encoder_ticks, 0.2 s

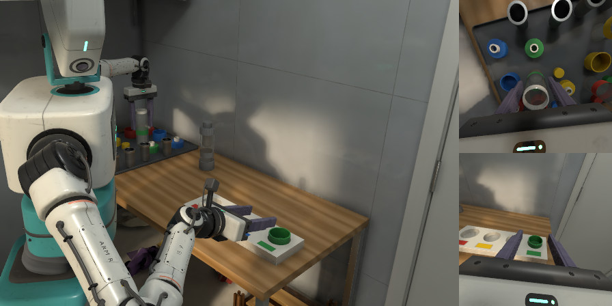R joints 37 54 -68 133 -6 -43 -115, 488 -64 979, 79 53 -31, 56 -83 0, 68. L joints 78 94 -83 44 -85 87 -112, 226 794 938, 0 0 -100, -88 -47 0, 68. Torso joints 385. Camera 187 -981 1547, 21 90 -38, 98 -22 4
2471,2664,1276,3559,1976,1564,739,68,2933,3118,1101,2551,1076,3035,775,68,385

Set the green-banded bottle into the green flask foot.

2471,2664,1276,3559,1976,1564,739,68,2933,3118,1101,2552,1076,3036,775,39,385
